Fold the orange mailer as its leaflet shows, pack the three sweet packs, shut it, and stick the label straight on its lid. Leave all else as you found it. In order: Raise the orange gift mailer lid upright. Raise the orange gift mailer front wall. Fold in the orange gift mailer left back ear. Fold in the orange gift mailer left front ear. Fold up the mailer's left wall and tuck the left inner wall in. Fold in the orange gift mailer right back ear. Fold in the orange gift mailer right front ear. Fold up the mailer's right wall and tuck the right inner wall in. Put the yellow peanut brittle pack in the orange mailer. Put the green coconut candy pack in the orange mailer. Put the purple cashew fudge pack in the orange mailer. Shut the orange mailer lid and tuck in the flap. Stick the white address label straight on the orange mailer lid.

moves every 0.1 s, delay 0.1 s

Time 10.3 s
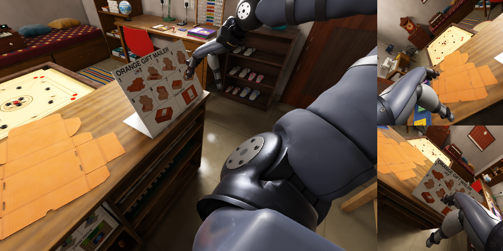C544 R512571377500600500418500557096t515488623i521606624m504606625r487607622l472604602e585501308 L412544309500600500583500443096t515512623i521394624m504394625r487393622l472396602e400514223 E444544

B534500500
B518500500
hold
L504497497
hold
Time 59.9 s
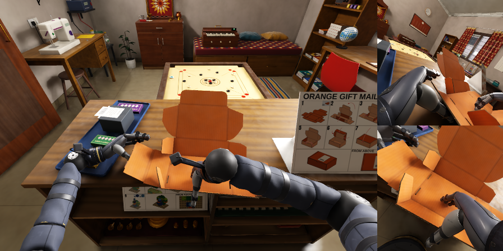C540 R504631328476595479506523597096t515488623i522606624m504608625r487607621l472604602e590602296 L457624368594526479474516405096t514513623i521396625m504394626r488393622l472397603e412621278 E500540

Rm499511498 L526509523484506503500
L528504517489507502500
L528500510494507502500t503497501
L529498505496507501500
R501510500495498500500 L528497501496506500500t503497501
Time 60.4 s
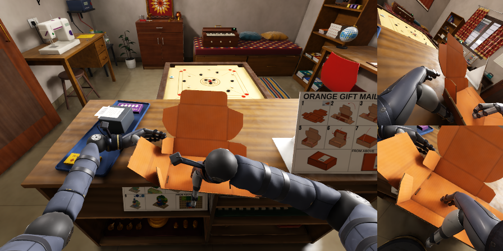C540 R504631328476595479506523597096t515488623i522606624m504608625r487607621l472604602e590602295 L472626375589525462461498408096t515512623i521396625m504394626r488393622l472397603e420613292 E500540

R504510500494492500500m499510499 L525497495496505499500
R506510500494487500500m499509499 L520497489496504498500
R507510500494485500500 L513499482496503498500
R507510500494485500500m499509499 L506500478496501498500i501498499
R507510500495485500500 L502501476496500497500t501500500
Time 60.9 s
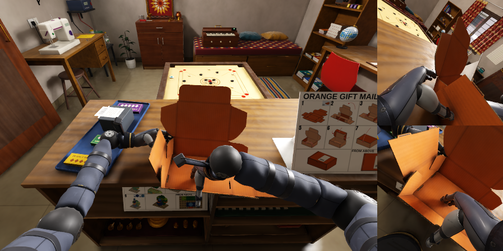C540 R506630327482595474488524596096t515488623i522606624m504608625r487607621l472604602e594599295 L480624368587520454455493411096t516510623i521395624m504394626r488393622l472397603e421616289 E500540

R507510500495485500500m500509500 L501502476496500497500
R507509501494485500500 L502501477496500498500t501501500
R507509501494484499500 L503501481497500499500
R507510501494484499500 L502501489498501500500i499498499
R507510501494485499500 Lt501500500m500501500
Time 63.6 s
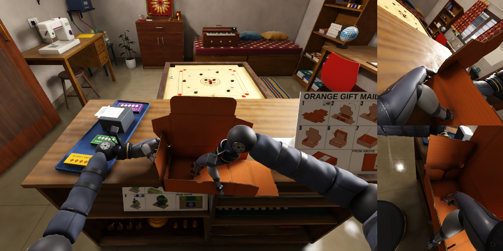C540 R514630331503594467431526567096t515487623i522606624m505611624r487607621l472604602e600593294 L481623356587513453454487412096t515510623i521396625m504395625r487395622l472397603e418622280 E500540

Rt500502501m498485503 L509483505485501499500t501497501i501500500r500499500e497491511
Rm498485503 L514482505485501503500t501498500i500498500e497490512
Rm498485503 L517486503489500506500m500501501e500492511
Rm498486503 L521493501496502505500t502499500e505495509
Rt500504501 L521502499503504503500t502499500m500500501
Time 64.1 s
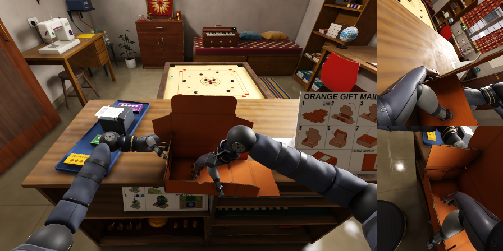C540 R514630330504594467431526567096t515486622i522606624m504603626r487607621l472604602e600593295 L487615358586507449454467417096t514509623i521396625m504396626r487394622l472397603e419618286 E500540

Rt500505501m498491502 L517512499507504500500t503499500m500500499
Rm498492502 L511516499510502499500m500500499
Rm498493502 L503515500510496501500m500500499
Rt499502501m498494502r501501500 L496512501508489504500t495498500m500499500
Rt499502501m498495502 L491509501506484506500t493498500m500499500
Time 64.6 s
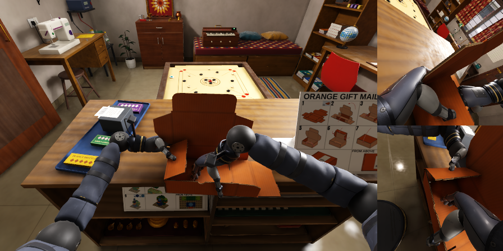C540 R514630331504594467431526567096t516489623i522606624m504603626r487607622l472604602e600593295 L492620358587517453457478412096t523509622i521396625m504395625r487394622l472397603e420620283 E500540

L489505501505483506500t490498500m500498500
Rm499496502 L489503501504482506500t489498500
Rt499504500m499496501 L489503500504482507500t490498500
Rm499497501 L489503499504482507500t490498500
L489503498504482507500t490498500
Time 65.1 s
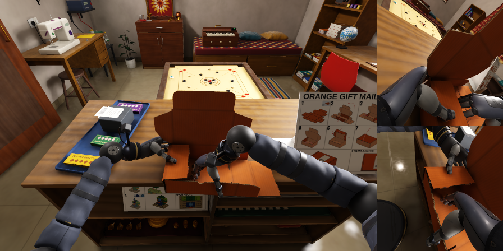C540 R514630331504594467431527567096t516491624i522606624m504604625r488607622l472604602e600593295 L488621359594529482487480403096t518509622i521396625m504394625r487394622l472397603e412625270 E500540

Rm498498502r499499500 L490502496503483508500t490498500i500498499
L491503493502483509500
Rm498499502 L491504491501483510500t489498499i501497499
L492504490500483510500
Rm499500501 L493504490500484510500t487500499i500497499
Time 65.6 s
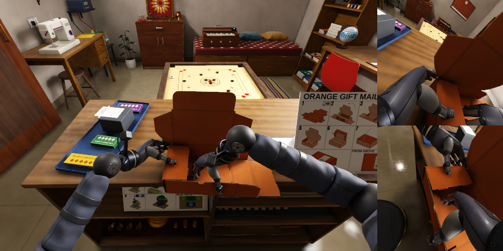C540 R514630331504594467431527567096t515492623i522606624m504604626r487606622l472604602e600593295 L482621356588544516525483405096t519505623i521394624m504394625r487394622l472397603e413629259 E500540

Rm499501501 L493505489500484511500t486501499
L493505489499484512500
R502504498 L494506489498484512500t484502498
R502489498m498502501e498490507 L494506490496485512500t483502498
R502470499t500497500 L495507491495486513500t481502498
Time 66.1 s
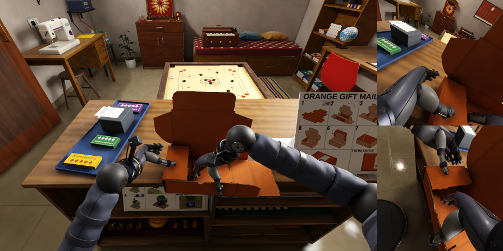C540 R515629329505593464431529567096t515493623i522606624m503606626r487606622l472604602e599591295 L478620351571560538555487418096t522505624i521394624m504394625r487394622l472397603e425634254 E500540

R500453501t500496500m500501500 L495506491495486513500t480500498e509500507
R497452502500497500500t500498500i499498500m501498499r500498500l500498501 L496507490494486513500t479499498e503498512
R492464506503492502500i499498501m502498499 L496508491494487513500t478498498e502497514
R488478511505487503500t500503501i500496501m501496499r500496500l500497502 L497509493495489512500t477496498e500497513
R485491514506485504500i500497501 L499510496t477494498e498498506
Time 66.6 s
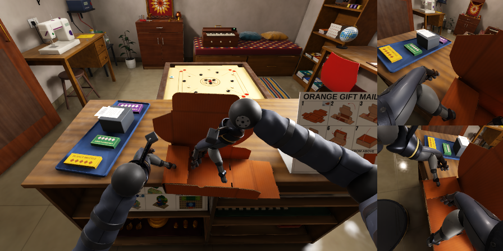C540 R513609331507594467426527562096t515490623i521604625m504604625r487604622l472602603e596582303 L475619348551573546574489434096t520512622i521394624m504394625r487394622l472397603e429633262 E500540

R484498515507484505500t500505501i500495501m500495500r500495500l500499501 Lt477492498
R485500515508484505500t500508502i500497501m500499501l500498501 L500512500500500505500
R485500515508484505500t500501500i500500499m500499500r500499500 Lt478492498
R485501515507484504500t500501500i500499500m500499500r500497500l500497501 Lt478490498
R484501515507483504500t500511501i500495501m500496500r500496500l500497501 Lt480489499
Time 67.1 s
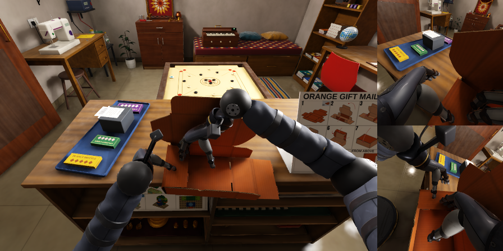C540 R504607339506598483409513539089t515496625i521599626m504600625r487599622l473598606e589583306 L475619347548575546577489437096t514516621i521394624m504394625r487394622l472397603e429633263 E500540

R484501515508484505500t500503500i500496500m500496500r500495500l500498501 Lt483489499
R483502515508484505500t500501499m500495500r500495500l499498501 Lt482490499
R477506514507485504500t500498499i500499499m500495500r500495500 Lt486491500
R471509513505488503500t500501500i500497500m500495500r500496500l500498501 Lt485491500
R469512508503493502500t500503500i500496500m500496500 Lt489493500
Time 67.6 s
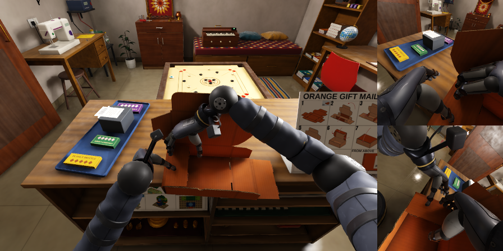C540 R491609348501600499400501509077t515500625i521593626m504592625r487591621l472592608e579585310 L475619347548575546577490437096t516513622i521394624m504394625r487394622l472397603e429633263 E500540

R474512504i500496500m500497500 Lt487493500
R486508502 Lt490494500
Rt500503500i500498500m500498500 Lt488494500
Rt500511500i500494500m500496499 Lt489494500
Rt500499500i500501500m500500499 Lt490495500
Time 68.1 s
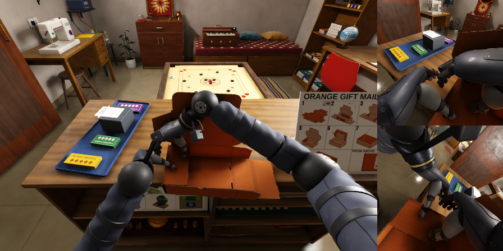C540 R484612349500600500400500507069t515505625i521589626m504588625r487590621l473591608e573586311 L475619347547575546577490437096t520512622i521394624m504394625r487394622l472397603e429633263 E500540

Rt500497500i500502500m500502500 Lt491495500
Lt492496500
Lt492496500
R501501501
hold
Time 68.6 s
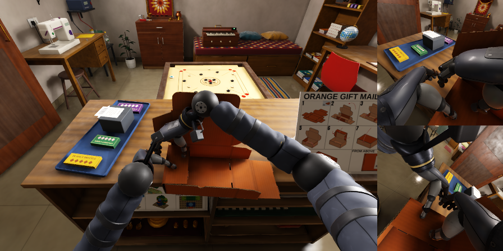C540 R484612349500600500400500507070t515504625i521589626m504589625r487590621l473591608e573586310 L475620347547575546577491437096t523511622i521394624m504394625r487394622l472397603e429633263 E500540

hold
L501508504
L501508508
L501508506
L501507502
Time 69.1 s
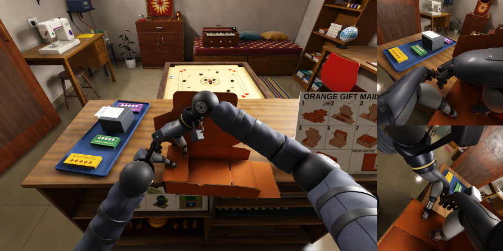C540 R485613349500600500400500507070t515504625i521589626m504589625r487590621l473591608e573586310 L475620349547575546577491437096t524510622i521394624m504394625r487394622l472397603e429632264 E500540

hold
hold
R501512498t500501500i500499500m500499500r500499500
R501524496t500504500i500498500m500498500r500497500l500497501
R501528497t500501500m500497500
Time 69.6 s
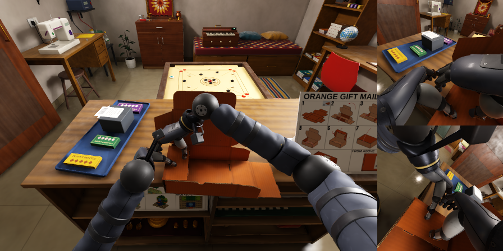C540 R485617348500600500400500507069t515505625i521588626m504589625r487589621l473591609e574588309 L475620349547575546577491437096t523510623i521394624m504394625r487394622l472397603e429632264 E500540

R500527499t500503500i500496500m500495500r500496500l500496501
R499520500t500503500i500496500r500497500 Lt493499500
R498514500i500496500m500495500r500495500l500497500
R497512500i500499500m500499500r500494500l499495499 Lt498500500
R497511500t501505500i500498500m500499500
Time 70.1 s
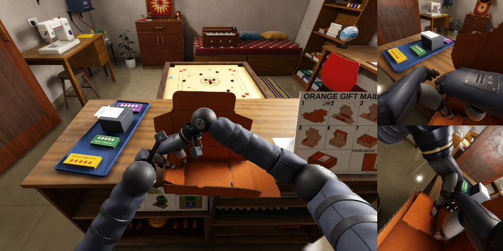C540 R484627348501600500400501507059t514509625i521583626m504582625r487582621l473584610e573593307 L475622349545576546577493437096t515509623i521394624m504394625r487394622l472397603e429633263 E500540

R497510500t501506500i500496500m500498500r500497500l500497500e500501499 Lt502500500
R497509500t501506500r500497500l500497500 Lt500502501
R497508501t501506500i500496500m500496500r500496500l500496500 Lt499503500
R497509500t501506500i500496500m500496500r500496500l500496500
R497509500t500507499i500496499m500496499r500496500l500497500
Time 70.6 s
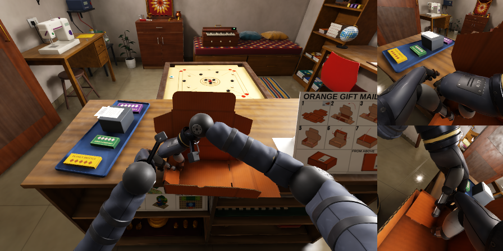C540 R482632348501600500400501507047t515516625i521577626m504578625r487576622l473577609e572594307 L475622349545576546577493437096t515511623i521394624m504394625r487394622l472397603e429633263 E500540

R497507500t500507499i500496499m500496499r500499500l500496500 Lt500501500
R498504500t500507499i500495500m500496500r500499500l500496500
Rt500508499i500495500m500496500r500499500l500496500
Rt500509499i500495500m500496500l500497500
Rt501510499i500494499m500495500r500498500l500499500
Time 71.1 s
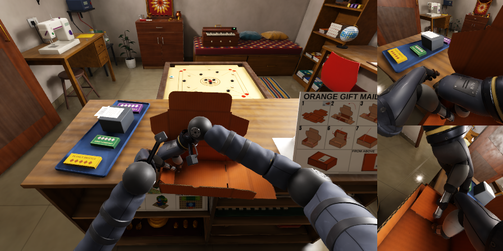C540 R482634348500600500400500507037t515521624i521573625m504573625r488574622l473572609e572595306 L475622349545576546577493437096t515512623i521394624m504394625r487394622l472397603e429633263 E500540

R500500500t501511498i500493499m500495499l500499500
Rt501512498i500492499m500494499r500498500
R500499500t500512498i500491499m500494499r500498500
Rt500512497i500491498m500494499l500499500
R499499500t501513497i500491498m500494499r500498500
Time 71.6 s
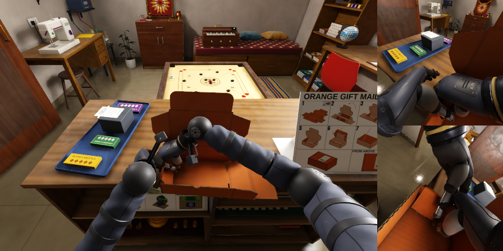C540 R482634348500600500400500507025t515527623i521567625m504567624r488571622l473571609e571595306 L475622349545576546577493437096t515512623i521394624m504394625r487394622l472397603e429633263 E500540

R499499500t501514496i500491498m500494499r500498500
Rt501515496i500491498m500494499r500498499l500499500
R499499500t501517495i499490498m500494499r500497499
Rt501518495i499490498m500494499l500499500
Rt501519494i500489497m500494498l500499500
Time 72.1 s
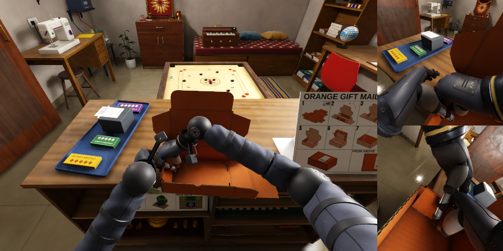C540 R481633348500600500400500507020t515530623i520564625m504564625r488568621l473570609e571595306 L475622349545576546577493437096t515512623i521394624m504394625r487394622l472397603e429633263 E500540

Rt502520494i500488497m500493498r500499500
R500500500t502521493i500487497m500492498r500499500l500499500
Rt502522492i499487496r500499500l500499500 L500498499499501501500
R499501500t502524491i499486495m501491497r500499500l500499500 L499489496497503506500
Rt502526490i499486495r500499500l500499500 L497480495494506512500
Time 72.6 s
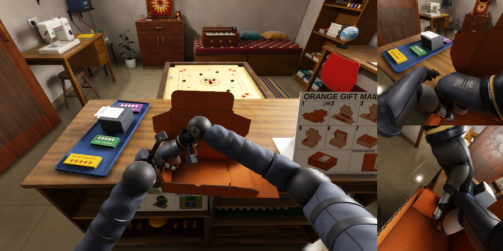C540 R481634348500600500400500507016t515531624i521561625m504562625r488566621l473569609e571595306 L474620348543579544576495435096t515512623i521394624m504394625r487394622l472397603e429632265 E500540

L495481498492508514500
Rt503527489i500485495m500491497r500498500l500499500 L493486503491509514500
Rt503528488i500484495l500499500 L491491508492510513500
Rt503529487i499483494m500490496r500498500l500498500 L491494510493509512500
Rt503531486m500490496r500498500 L494497507496505507500
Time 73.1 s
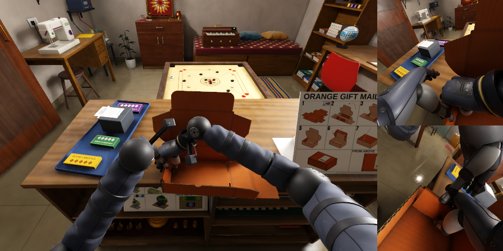C540 R481634348500600500400500507013t515533624i520560625m504560624r488563621l473567609e571595306 L469613350525594525564503423096t515512623i521394624m504394625r487394622l472397603e427624280 E500540

Ri499483493m500490496r500498500 L498499502
L500500500500501500500
Rt503531486r500498500l500498500
hold
hold
Rr500498500l500498500
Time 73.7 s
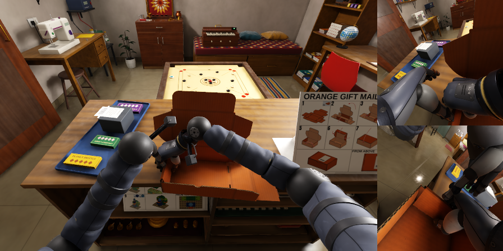C540 R481634348500600500400500507012t515533624i520560625m503560624r488561621l473565609e571595306 L469614350525594524563503422096t515512623i521394624m504394625r487394622l472397603e427623281 E500540

L500499499
R499499499 L500499498e497499502
Rr500497499l500499500
hold
hold
R500502499 L501506500500501500500
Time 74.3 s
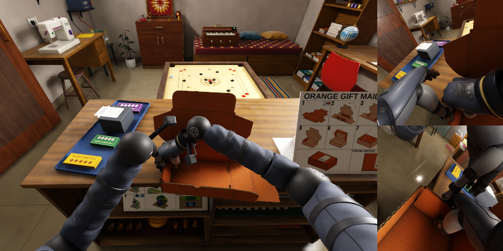C540 R481633348500600500400500507012t516533624i520560624m503559624r487560621l473563609e571595306 L469613350525594524563503422096t515512623i521394624m504394625r487394622l472397603e426623281 E500540

R500504499l500499500 L500511500500502500500
R500504500 L499512500500502500500
L500510500
L501511500
L502514500
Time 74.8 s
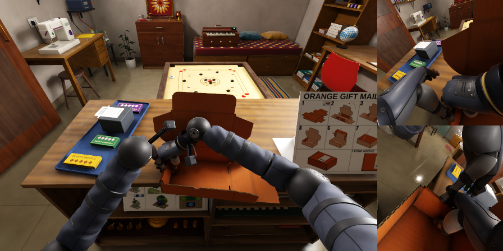C540 R481634348500600500400500507011t516533624i520559624m503559624r487559620l473562609e571595307 L469617351527593524561503421096t516513623i521394624m504394625r487394622l472397603e424624279 E500540

L502514500
Lt498497501
Lt497496501
Lt496495501
L504512499t496494502
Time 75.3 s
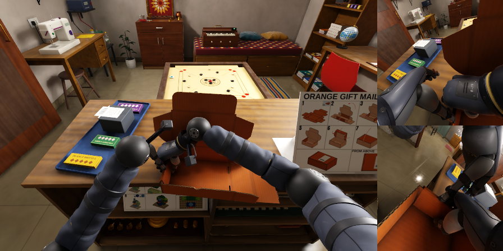C540 R481634348500600500400500507010t516533624i520559624m503559624r487559620l473562609e571595307 L469617351529593522561500421096t517515622i521394624m504394625r487394622l472397603e424624279 E500540

hold
Rt502531486m501492497l499499500 Lt496493502
L504514501t495493502
L504515502t495492502
Rl500498500 L504517502
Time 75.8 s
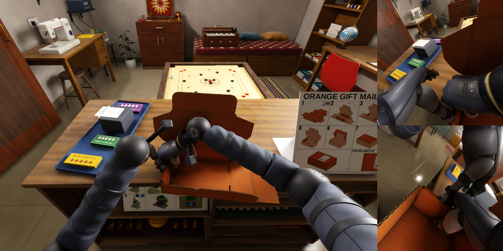C540 R481634348500600501400500507010t515533624i520559624m504559624r487559620l472561609e571595307 L469618351529593521561499420096t516516622i521394624m504394625r487394622l472397603e425625279 E500540

L504518502t495490503
Lt496488503
Rl500498500 Lt496487504
Lt495486504
Lt495486504
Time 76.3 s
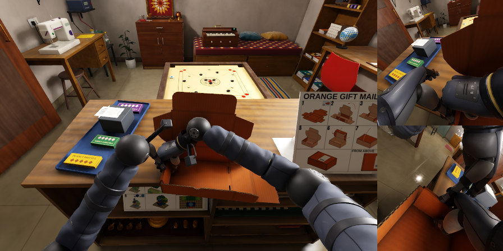C540 R481634348500600501400500507010t515534624i520559624m504559624r487559620l472558609e571595307 L469618352530593521560498420096t516516621i521394624m504394625r487394622l472397603e425625279 E500540

Lt495485504
Rl500498500 Lt495484504
L503515500t495483504
L500502499504500505500t495482504
L495489499505502504500t495482504
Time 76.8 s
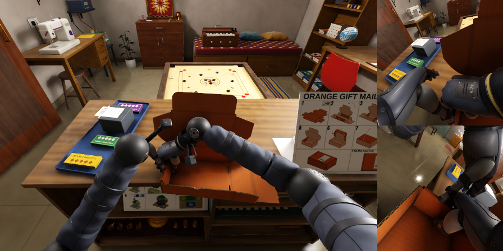C540 R481634348500600500400500507010t515534624i520559624m504559624r487559620l472558610e571595307 L469617350530593519560498420096t515510624i521394624m504394625r487394622l472397603e425624279 E500540

R501501500 L482485505508507501500
R499500501 L470488508509512497500t502506499e462496482
R490500504 L465495509509514495500t504512498
R481500507 L465499510508515494500t504511498
R477500509 L465500510508515494500t502506498
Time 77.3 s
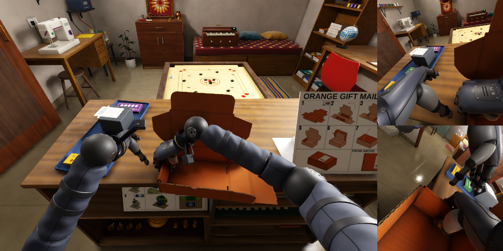C540 R477634349500600500400500507010t516534624i520559624m504558624r487559620l472557609e566595307 L455613354540588524541506409096t515510624i521394624m504394625r487394622l472397603e407623269 E500540

R476500509 L466500511508515494500
R476500509 L470501512507515494500
R477500509 L476502514507515493500t500501500
R479500509500499500500 L487503518507515493500
R481500508 L497504521507514494500
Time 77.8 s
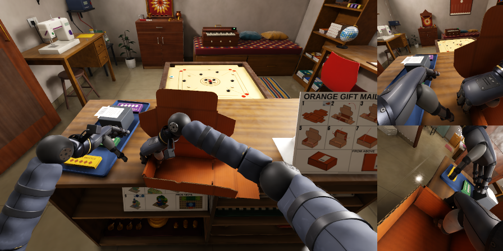C540 R464634354500600499400500506010t516534624i520559624m504558624r487559620l472557609e552592310 L441613362557579521514515402096t515513623i521394624m504394625r487394622l472397603e395618261 E500540

R488500505 L503505524508514494500
L506506525508515493500
L508507525507515494500
L509507525507515494500
L510506525507515494500
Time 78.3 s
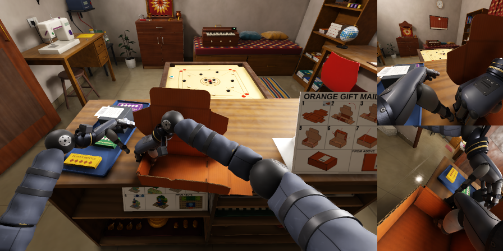C540 R461634356500600500400500506010t516534624i520559624m504558624r487559620l472557609e548591310 L445616375571569513489528405096t515512623i521394624m504394625r487394622l472397603e399616272 E500540

L512506526507514494500
L521506529506514494500
Rt501530486m501493498l501499499 L529507530504514494500
L529506526503512495500
L523505519502509497500
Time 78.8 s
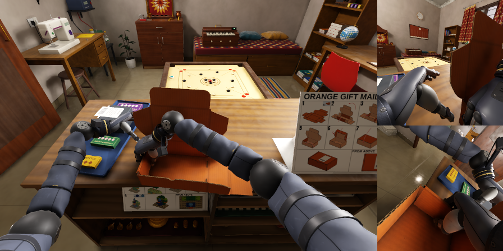C540 R461634355500600500400500506010t516534624i520559624m505558624r487559620l473557609e548591310 L457619390580559498469540414096t515512623i521394624m504394625r487394622l472397603e414609292 E500540

L512503510
L504501503500501500500
hold
hold
L509500498
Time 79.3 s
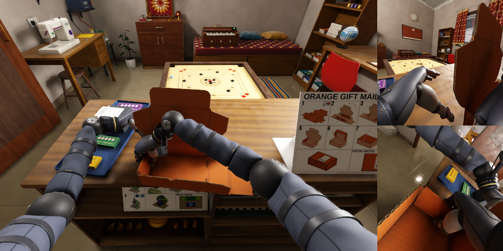C540 R461634356500600500400500506010t516534624i520559624m505558624r487559620l473557609e548591310 L461619392581559495466540415096t515512623i521394624m504394625r487394622l472397603e418606297 E500540

L519500496500500500500
L522500494500501500500
L519500493
L511500492
L504500490
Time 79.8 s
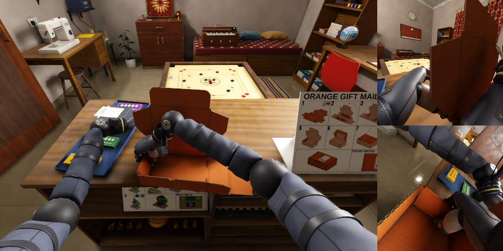C540 R461634355500600500400500506010t516534624i520559624m505558624r487558620l473557609e548591310 L470619389581559495465540415096t514511623i521394624m504394625r487394622l472397603e420610294 E500540

L500500489
L500501489
L500501493t505507498
Rt498529486r500499500 Lt506511497
Lt507514496
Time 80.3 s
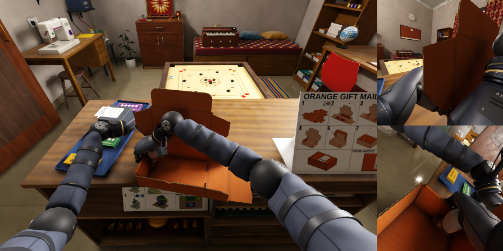C540 R460634355500600499400500506009t517534623i521559624m505558624r488557620l473556608e548591310 L470619386581559495465541416095t511503625i521394624m504394625r487394622l472397603e419613291 E500540

L499502498t507515496
Lt507517495
Lt508518494
R502501503t497522491i500488496m500495498r500499500 Lt508519494
R502503503t499508498i500496499m500498500 Lt509520493
R503505503t500499500i499500500m500501500r500501500 Lt509521492
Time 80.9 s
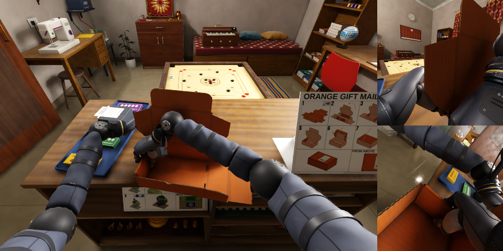C540 R460634355500600499400500506009t518534623i521559625m505558624r488557620l473556608e548591310 L470619386581559495465541416096t513505625i521394624m504394625r487394622l472397603e419613291 E500540

R503507503i499500500 L499502496t509522492
R503507503t498501499m500499499 L497501494
R503507503t494500500i501500500m499500500r500502501l499505501 L496501493
Rt493504500i500497500m499499500l499502501 L496501494499500500500
Rt494511498i500494498m500497499 L496501494
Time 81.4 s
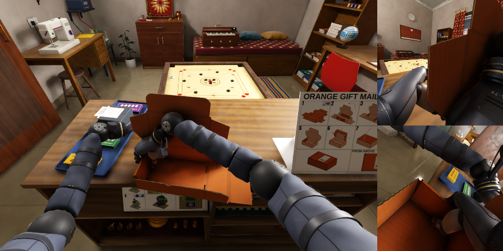C540 R460635355500600499400500506014t522533623i521562625m504561625r487559621l473559609e548591310 L469619384581559496465542416096t516513623i521394624m504394625r487394622l472397603e418614290 E500540

Rt495517494i499489496m500494497r500498500 L496501494
Rt496515495
Rt496509497i500492498m500494498
Rt497507498r500498499 L499501497
Rt497506498m500495498 Lt508518492
Rt497505499i499494498
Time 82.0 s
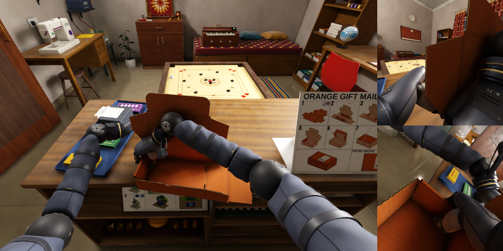C540 R460635355500600500400500505009t520537623i521561625m504560625r487559621l472558610e548591310 L468619383581558496465542416096t514510623i521394624m504394625r487394622l472397603e417615288 E500540

Rt497503499i499495498m500496498r500499500 Lt508519492
Rt497506498i499493497
R503505503t498516494i499487495m501493497r501498499e503498501 Lt508519491
R502504504t500526488i499482493m501490496r501496499l500499499e503495502 Lt509520491
R502504504
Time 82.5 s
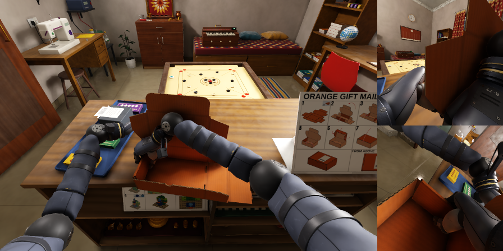C540 R460635355500600500400500505008t520538623i520561625m504560625r488559621l472558609e548590310 L468619383581558496465542416096t514511623i521394624m504394625r487394622l472397603e417615288 E500540

Ri500482493m500490496r500496499l500498500
Rt500525489i500482493m500490496l500499500
Rr500496499
Rt500525488i499481492l500499500
hold
Lt509520491
Rm501489495r501495498
L498501499
